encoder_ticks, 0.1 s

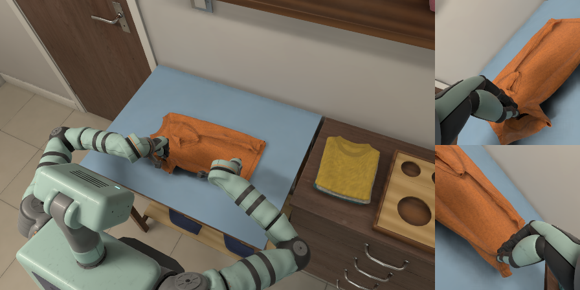R joints 67 51 -47 118 78 -110 102, 534 -128 53, -4 0 -100, 100 5 -4, 0, tips 13 33 105, 18 41 105, 4 40 104. L joints 74 53 -51 128 90 -124 125, 491 119 91, -1 -1 -100, -100 -5 1, 0, tips 14 -32 105, 18 -41 105, 3 -38 106. Torso joints 159. Base. Camera 46 -434 1125, 45 33 -83, 46 -88 -10
2806,2626,1508,3385,2938,798,3204,0,13,33,105,18,41,105,4,40,104,2885,2655,1469,3508,3072,632,3474,0,14,-32,105,18,-41,105,3,-38,106,159,0,0,2048

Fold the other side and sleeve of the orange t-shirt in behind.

2806,2626,1507,3385,2938,798,3204,0,18,70,82,15,17,90,4,30,97,2884,2656,1468,3510,3072,632,3475,0,18,-70,83,15,-16,90,5,-25,97,159,0,0,2048
